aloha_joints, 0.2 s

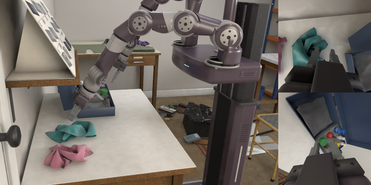R joints 12 -11 96 70 -2 -4 -84, 437 -269 147, 48 -10 -87, 84 -25 49, 40. L joints -19 76 4 69 59 0 -59, 630 -5 65, 48 -17 -86, -32 -95 1, 38. Torso joints 795. Base. Camera 612 1099 574, -23 -91 -35, -97 23 3
[-0.325, 1.323, 0.067, 1.208, 1.033, 0.008, -1.030, 0.40, 0.210, -0.196, 1.677, 1.227, -0.037, -0.078, -1.463, 0.42, 0.795, 0.000, 0.000, 0.000]

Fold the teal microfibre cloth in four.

[-0.319, 1.453, -0.054, 1.176, 0.783, 0.036, -0.789, 0.37, 0.210, -0.140, 1.687, 1.191, -0.028, -0.108, -1.472, 0.42, 0.808, 0.000, 0.000, 0.000]
